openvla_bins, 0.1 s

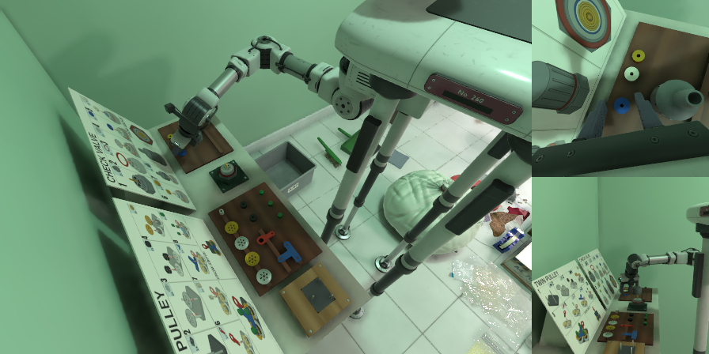R -300 -105 957, -46 36 81, 39 -74 55, 47. Base. Camera 744, -1 -60 -80

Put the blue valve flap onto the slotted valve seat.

127 130 131 128 128 128 88 128 128 128
